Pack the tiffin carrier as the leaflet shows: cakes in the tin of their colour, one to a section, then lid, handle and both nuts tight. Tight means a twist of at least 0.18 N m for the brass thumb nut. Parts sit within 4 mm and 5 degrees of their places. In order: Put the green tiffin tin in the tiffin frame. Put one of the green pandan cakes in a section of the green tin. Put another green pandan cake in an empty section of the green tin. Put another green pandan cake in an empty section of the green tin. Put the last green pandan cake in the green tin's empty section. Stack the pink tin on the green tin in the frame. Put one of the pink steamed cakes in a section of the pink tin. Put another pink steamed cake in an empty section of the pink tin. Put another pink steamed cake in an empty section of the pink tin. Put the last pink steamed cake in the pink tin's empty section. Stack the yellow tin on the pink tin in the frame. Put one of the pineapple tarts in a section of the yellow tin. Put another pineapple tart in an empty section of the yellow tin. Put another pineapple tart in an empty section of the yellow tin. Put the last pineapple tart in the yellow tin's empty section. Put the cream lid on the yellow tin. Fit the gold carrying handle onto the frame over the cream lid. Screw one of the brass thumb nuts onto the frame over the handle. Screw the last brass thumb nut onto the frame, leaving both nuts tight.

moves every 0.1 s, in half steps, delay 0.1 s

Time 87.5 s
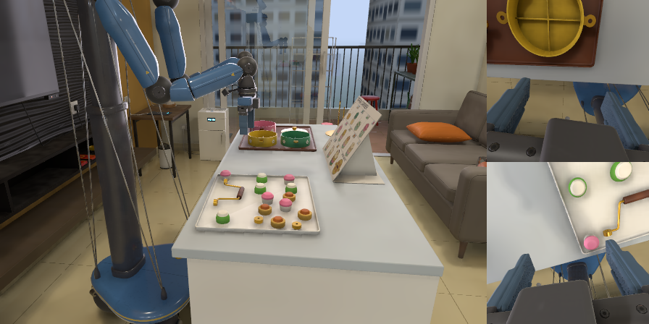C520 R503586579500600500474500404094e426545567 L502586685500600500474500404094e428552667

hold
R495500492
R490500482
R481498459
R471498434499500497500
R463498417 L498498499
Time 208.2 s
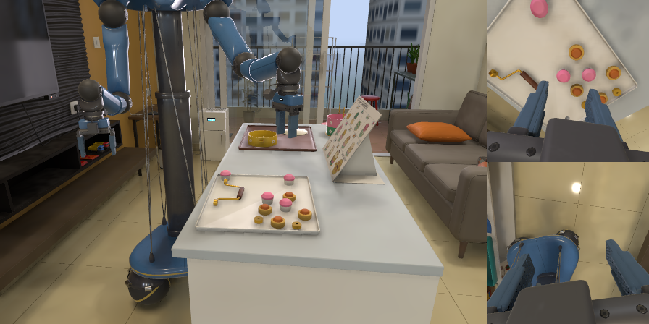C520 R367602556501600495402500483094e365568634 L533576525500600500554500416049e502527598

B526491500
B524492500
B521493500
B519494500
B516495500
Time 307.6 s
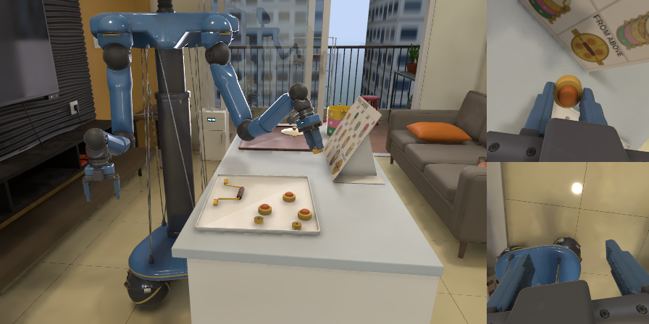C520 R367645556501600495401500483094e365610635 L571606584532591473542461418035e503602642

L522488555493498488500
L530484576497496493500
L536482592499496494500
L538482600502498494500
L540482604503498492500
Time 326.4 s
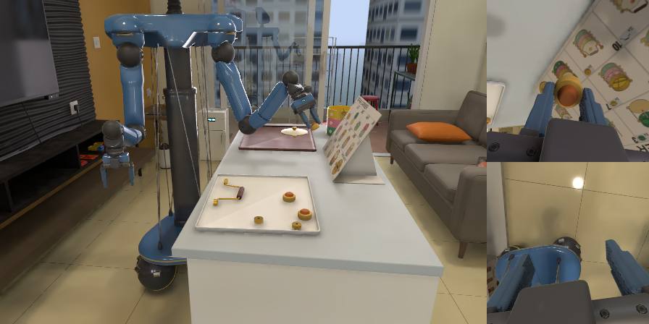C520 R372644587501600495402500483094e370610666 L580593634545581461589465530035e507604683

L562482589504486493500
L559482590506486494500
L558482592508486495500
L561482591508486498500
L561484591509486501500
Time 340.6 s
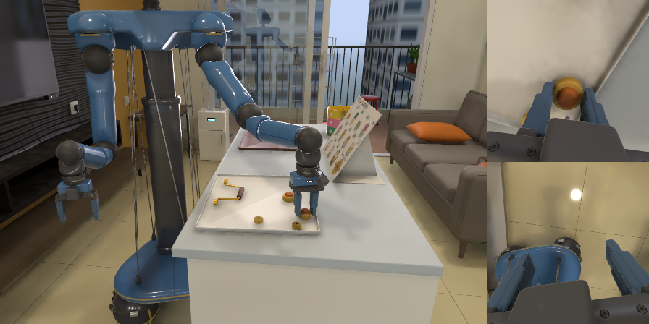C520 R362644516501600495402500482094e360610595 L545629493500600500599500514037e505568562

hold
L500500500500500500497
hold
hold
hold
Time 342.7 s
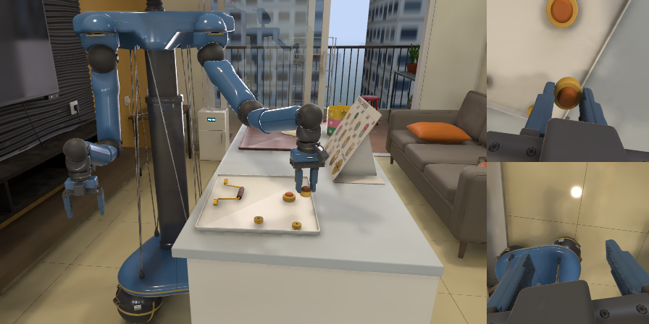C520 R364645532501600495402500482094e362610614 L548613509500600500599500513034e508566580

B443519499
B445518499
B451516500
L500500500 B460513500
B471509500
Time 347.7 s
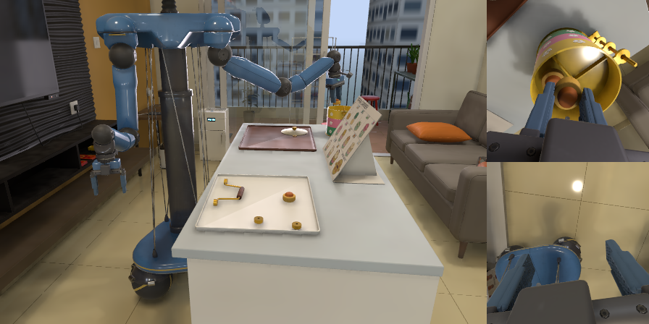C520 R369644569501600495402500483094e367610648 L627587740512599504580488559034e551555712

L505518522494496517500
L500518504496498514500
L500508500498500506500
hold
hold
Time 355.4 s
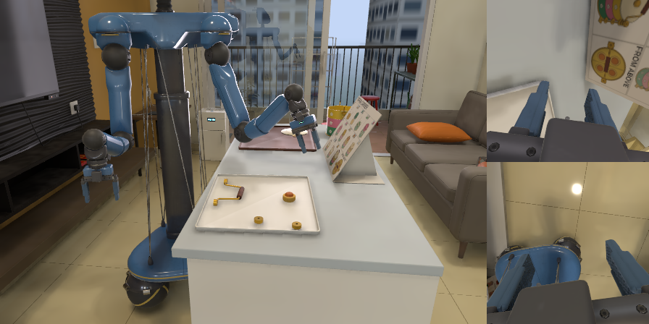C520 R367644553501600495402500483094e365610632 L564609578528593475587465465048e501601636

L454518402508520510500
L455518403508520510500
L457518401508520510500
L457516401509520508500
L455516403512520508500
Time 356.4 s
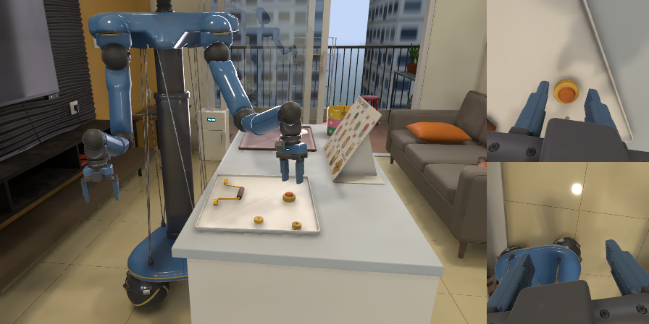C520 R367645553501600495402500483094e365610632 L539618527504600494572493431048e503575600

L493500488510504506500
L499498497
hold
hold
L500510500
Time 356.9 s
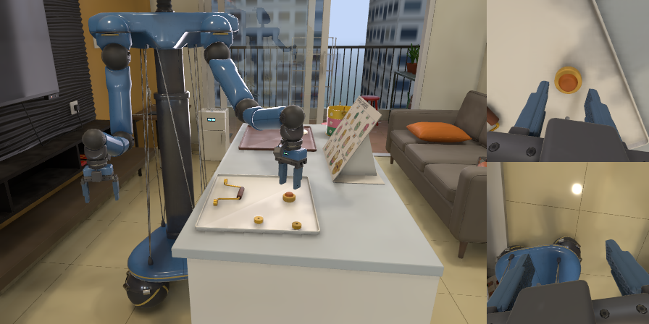C520 R367644553501600495402500483094e365610632 L537619525500600500571500429048e504570596

L500522500
L500534500
L501540498500500500497
L499536497
L498524499
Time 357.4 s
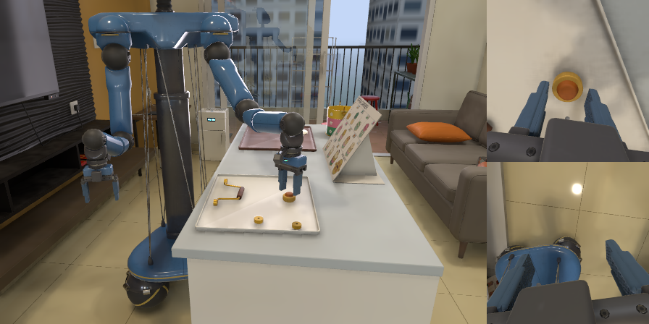C520 R367644553501600495402500483094e365610632 L537627525500600501571501429048e504570596

L500512500
L500504500500500500497
hold
L500498500500500500497
hold
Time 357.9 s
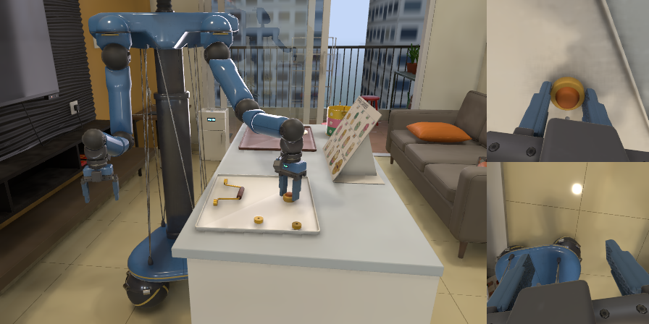C520 R367644553501600495402500483094e365610632 L537629524500600500571501429041e504570596

hold
L499500502500500500497
hold
L500498500500506500500
L500496500500514500497
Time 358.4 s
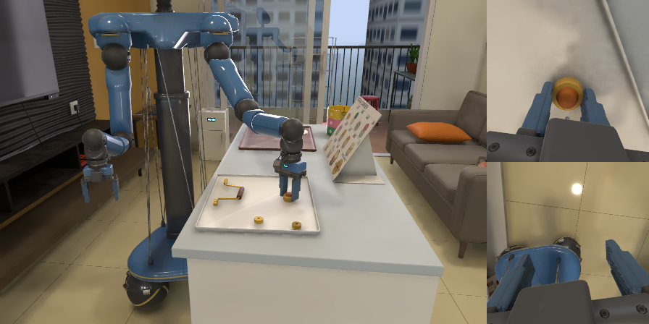C520 R367644553501600495402500483094e365610632 L537629524500600501569501428038e504570596

L500496500498516499500
L500496500498516499500
L500498500500510500497
hold
hold
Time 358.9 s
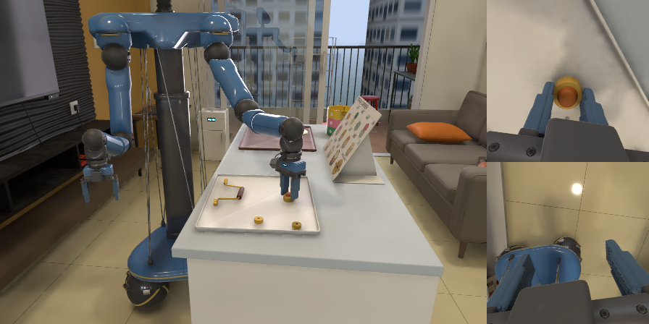C520 R367644553501600495402500483094e365610632 L537629524500600500561500421035e503570597

hold
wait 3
L501488503
L505476508
L518470531496500495500
L532470558492500490500
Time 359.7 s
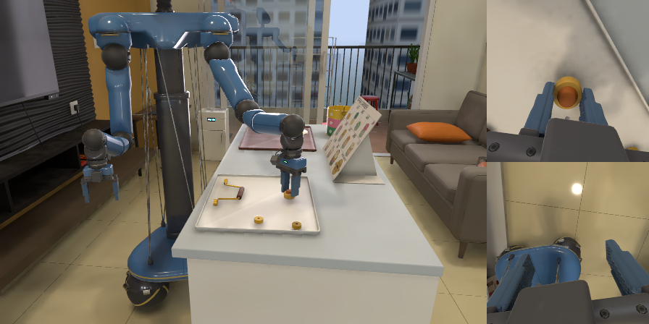C520 R367645553501600495402500483094e365610632 L539624527501600499561498421035e503574599

L544472580490502486500
L550472589490502486500
L551472592490500486500
L551472592491500485500
L551472592491502485500
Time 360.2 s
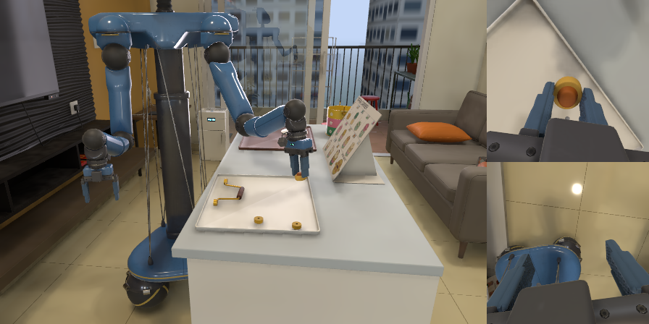C520 R367644553501600495402500483094e365610632 L552617550514598488559482422035e503591618

L549470591490502486500
L551470592488500485500
L550470589489500484500
L546472584493502486500
L541476574493502488500
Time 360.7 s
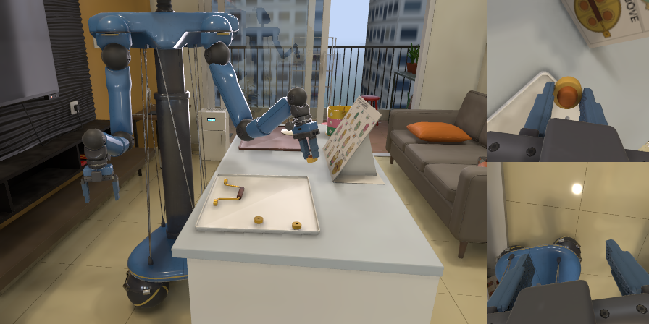C520 R367644553501600495402500483094e365610632 L566609574527594477554466423035e504599633

L530484553494500491500
L517490532496500495500
L507494514
hold
hold
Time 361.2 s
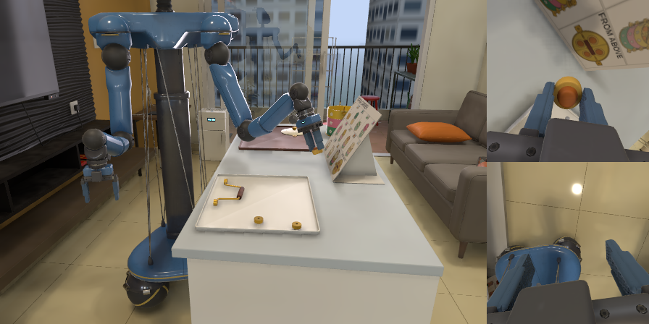C520 R367644553501600495402500483094e365610632 L571606582531592474553461425035e504601638

hold
hold
B497501500
B487504500
B474508500
B461512500
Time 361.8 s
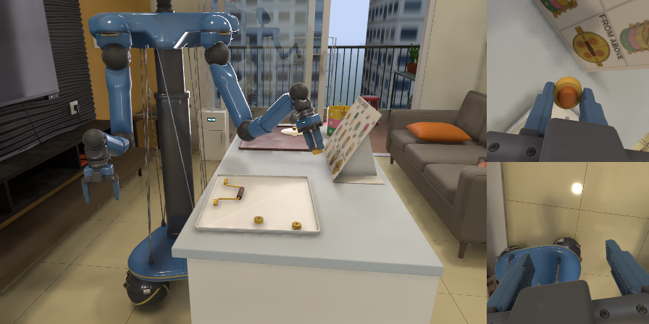C520 R368645556501600496402500483094e366610637 L571607584531592475553461424035e505601644

B452516500
L501496510498500499500 B446518500
B444518500
B445517500
B451516500
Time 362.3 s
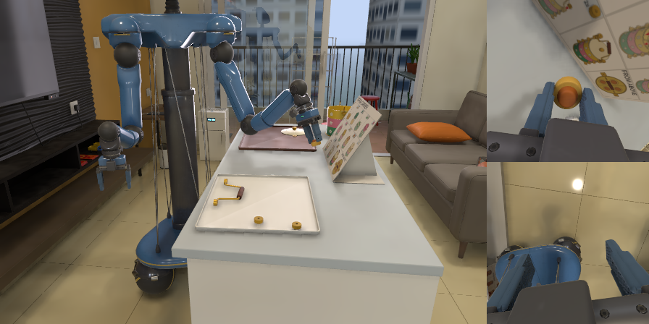C520 R372644586501600495402500483094e370610668 L576606615531591474553461425035e509601674

B460513501
B471509501
B484505500
hold
hold
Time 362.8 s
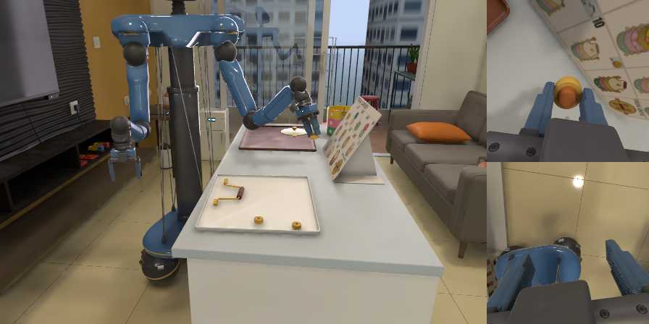C520 R374644604501600495402500482094e372610682 L578606633531591473553460425035e511601688

hold
hold
hold
hold
hold
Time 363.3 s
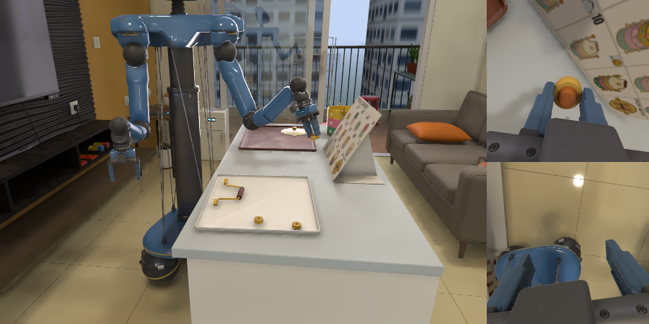C520 R374644603501600495402500482094e372610681 L578606632531591474553461425035e511601688

hold
L507496507495500492500
L518488524490500486500
L530482550492500490500
L541476569497500493500
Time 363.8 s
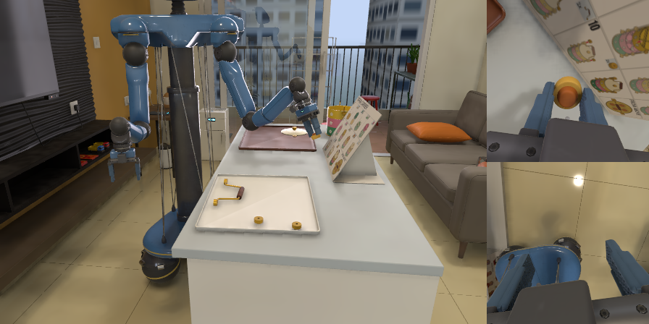C520 R374645602501600495402500482094e372610681 L580605635536588470550454426035e510602692

L550474582502498494500
L553472588503498495500
L555470592503498495500
L555468592504498493500
L555470592507498493500
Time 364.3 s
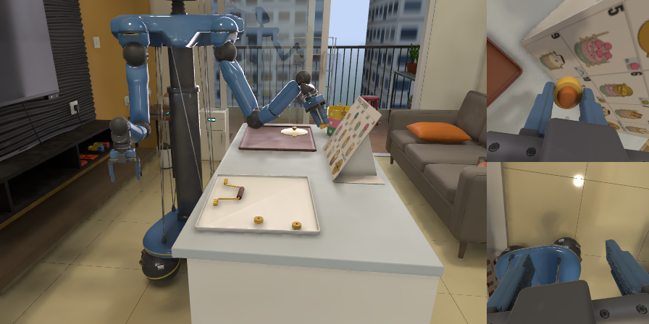C520 R374645602501600495402500482094e372610681 L595597658541586471548453427035e518600699

L555470592507498493500
L555470592509498494500
L554470594509498494500
L554470594509496496500
L554472594513496499500
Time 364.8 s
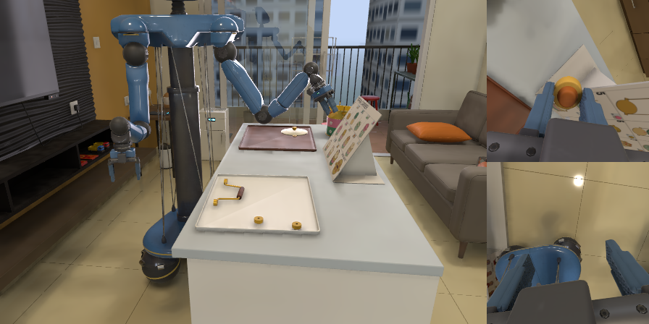C520 R374644603501600495402500482094e372610681 L611589683547586478547455424035e529595707

L554472594513496501500
L553476596512496503500
L551480594513496506500
L550482596512496510500
L550486596511496519500
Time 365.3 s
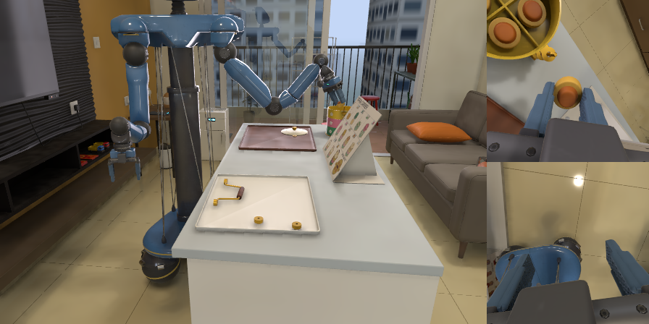C520 R374644603501600495402500482094e372610681 L626583709544589490551466421035e543583716

L548492595510496525500
L548494595509496530500
L547500594507496530500
L538516579506498528500
L526534559506498528500
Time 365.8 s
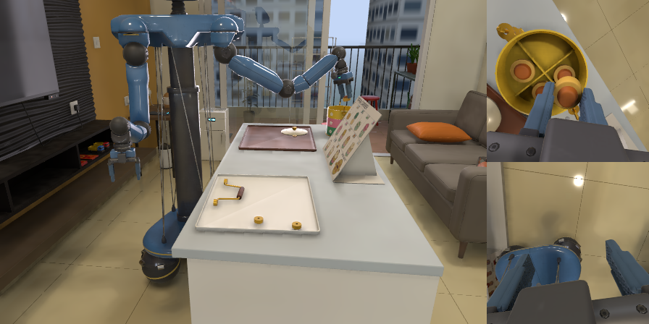C520 R374644603501600495402500482094e372610681 L640582735520598499559487421035e559560727

L513538535503500525500
L501532513499500523500
L497520501499500516500
hold
hold
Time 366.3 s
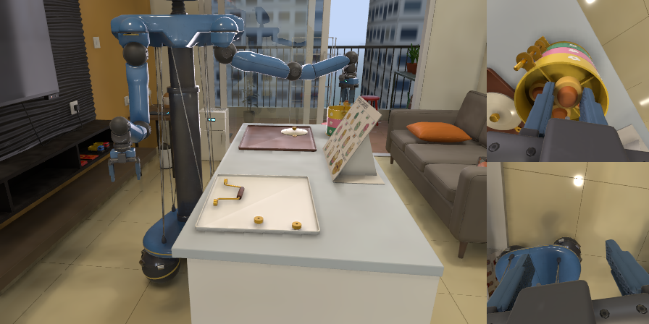C520 R374644603501600495402500482094e372610681 L642590741499600500560501420035e564544729

hold
L499508502
L499518502500498500500
L499532502
L499542502
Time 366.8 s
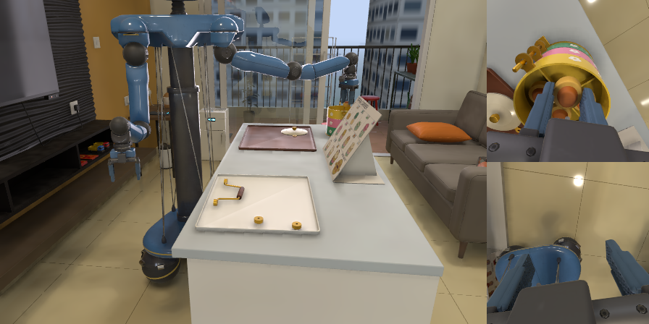C520 R374644603501600495402500482094e372610681 L642592741500600500561500421035e564546729

L499544502
L499538502
L499528502
L500516500500500500513
L500506500
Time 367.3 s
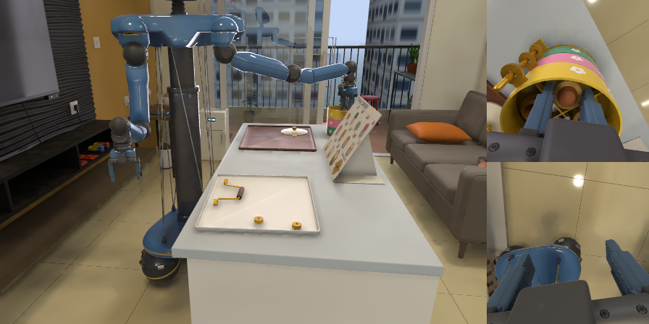C520 R374644603501600495402500482094e372610681 L642603742500600500561500421035e563548729

hold
L500500500
hold
hold
hold
L500492500
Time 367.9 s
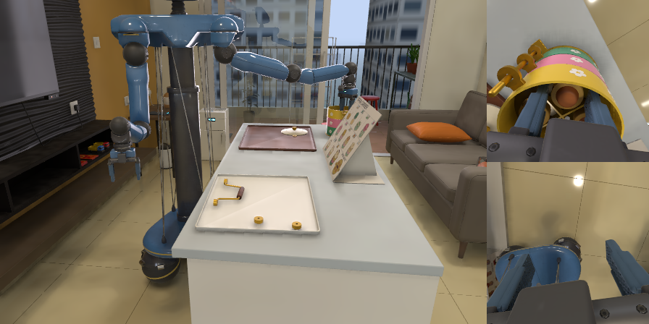C520 R374644603501600495402500482094e372610681 L642603742500600500561500421048e563548729

L500482500
L500470500
L498462499
L498468499
L500480500
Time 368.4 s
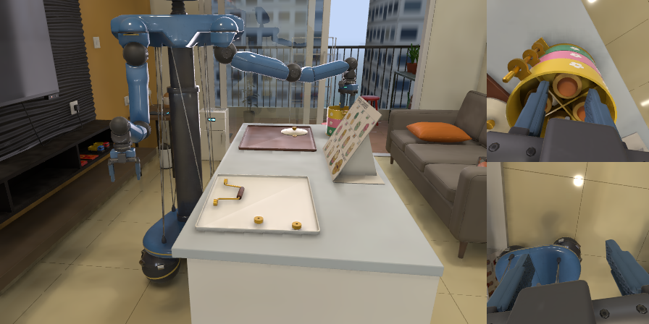C520 R374644603501600495402500482094e372610681 L642596742500600500561500421048e564547729

L500490500
hold
hold
L499498502
R500492500e500492500 L499492502e500496500
R500480500e500480500 L500480500e500482500
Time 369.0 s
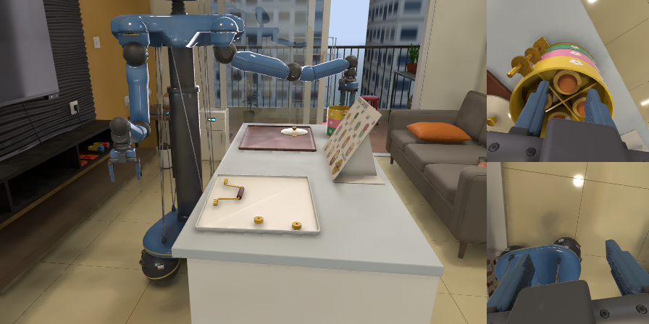C520 R374644603501600495402500482094e372610681 L642595742500600500561500421048e564546729

R500466500e500466500 L500466500e500468500
R500456500e500460500 L500456500e500460500
R500448500e500458496 L500446500e500456500
R499452502e499460497 L500450500e500458500
R500462500e500460500 L500462500e500462500
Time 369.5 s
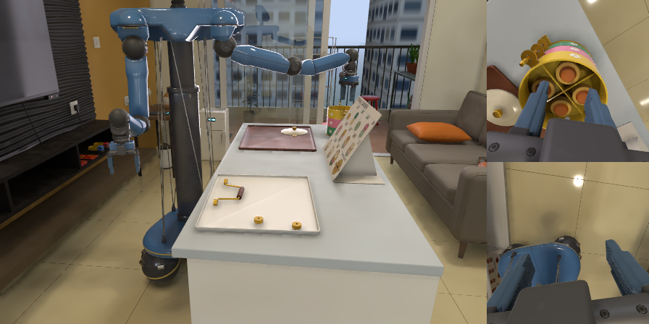C520 R374633603501600495402500482094e372600681 L642583742500600500561500421048e564535729

R500464500e500460500 L500466500500500500500e500464500
R500460500e500460500 L500460500e500462500
R500460500e500460500 L499460502e500462500
R498460499e500460500 L499460502e500462500
R498460499e500460500 L500458500e500460500
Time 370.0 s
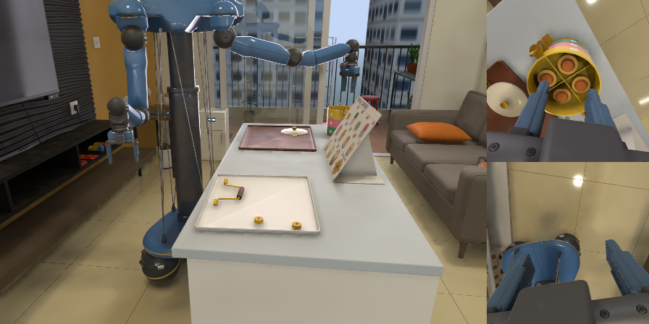C520 R374622603501600495402500482094e372589681 L642573742500600500561500421048e564525729

R499460502e500460500 L500458500e500460500
R500460500e500460500 L500460500e500460500
R500462500e500460500 L500462500e500462500
R500466500e501460503 L500468500e498464499
R500476500e500464504 L498478499e498470499
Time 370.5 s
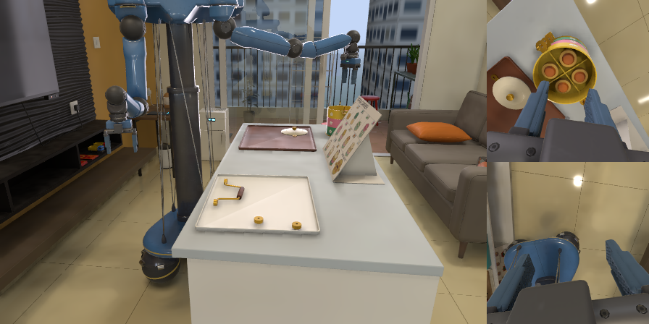C520 R374612602501600495402500482094e372578681 L642562742500600500561500421048e564514729

hold
L500498500
hold
R500498500
hold
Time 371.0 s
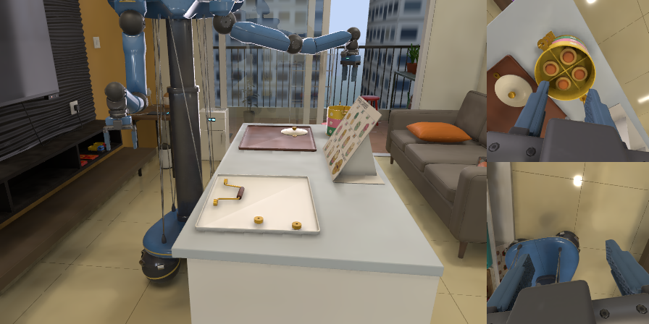C520 R374610602501600495402500482094e372575681 L642560742500600500561500421048e564512729

L499498502500500500497
L492504502501502498500
L480514501499506497500
L464530501499512497500
L447542502502518497500
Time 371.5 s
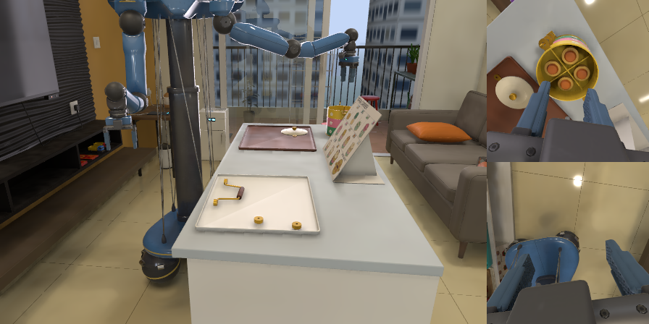C520 R374610603501600495402500482094e372575681 L638563742502600500557499418045e560523729

L432552502503522495500
L425558502503524492500
L422562503504524490500
L421564504504526490500
L422562503503526495500
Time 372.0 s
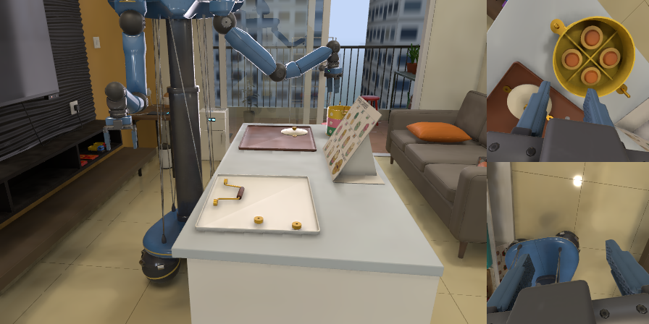C520 R374610603501600495402500482094e372575681 L618579743510599502537498407045e539552728

L421562502503524499500
L421562502502524504500
L420562503503526507500
L418562502502526508500
L418562502501524510500
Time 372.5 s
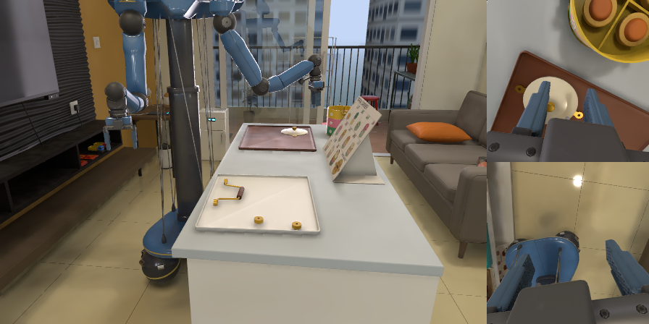C520 R374610603501600495402500482094e372575681 L596596744508600502514501401045e518567725

L419562500498524511500
L419560500499524509500
L428556501500522507500
L440546502498520506500
L457532501498514503500
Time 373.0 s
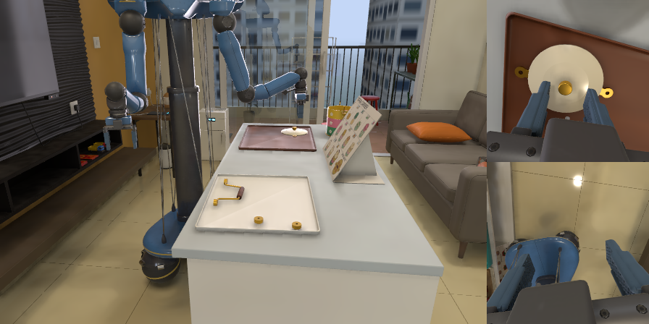C520 R374610603501600495402500482094e372575681 L575612745501600500492500400045e501573722

L473520502499508502500
L488510500
hold
L500500500
hold
hold
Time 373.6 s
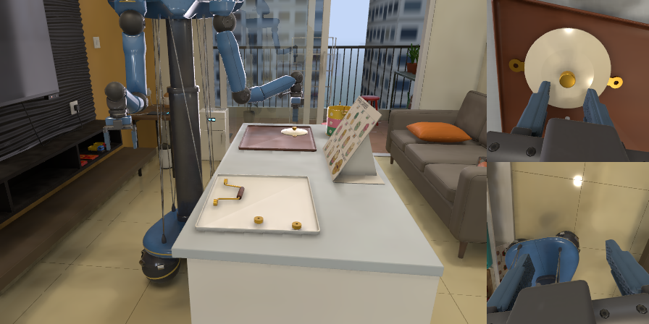C520 R374610603501600495402500482094e372575681 L572615745501600500488500401045e497574722

L500512500
L500526500
L498540499
L499548502500500500460
L499542502500500500460
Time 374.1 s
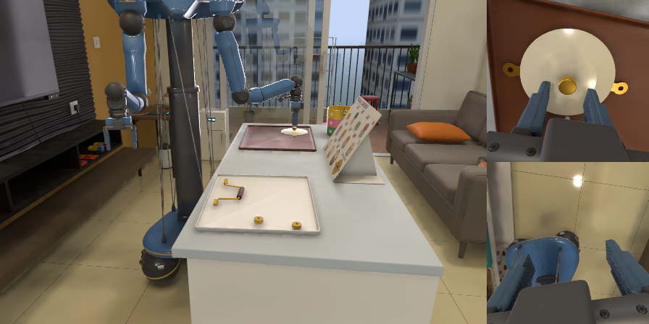C520 R374610603501600495402500482094e372575681 L572623745500600500488500401045e496575721

L500530500500500500460
L500516500
L500504500500500500465
hold
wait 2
L502488501504500490500
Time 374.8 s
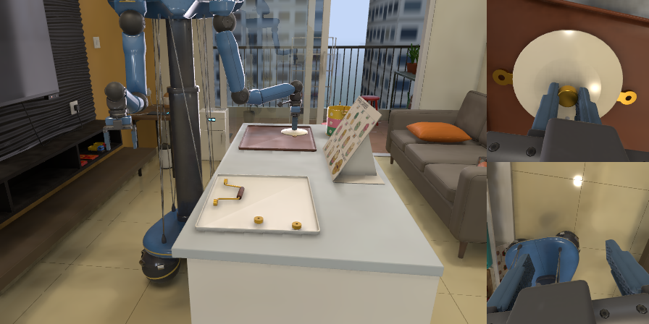C520 R374610603501600495402500482094e372575681 L572627745500600500488500401025e496575721

L503472502506500483500
L503448502506500483500
L504424500505500484500
L504408500504500486500
L509402501503502488500
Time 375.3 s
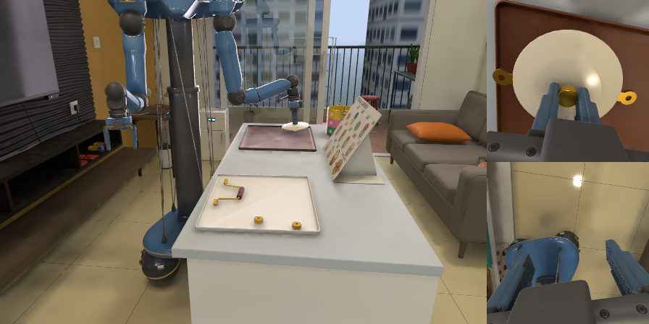C520 R374610602501600495402500482094e372575681 L573614745514599504489506401025e491576719

L524404499503502488500
L545412496503500488500
L569430492503500492500
L585450490499500497500
L594466487496500502500
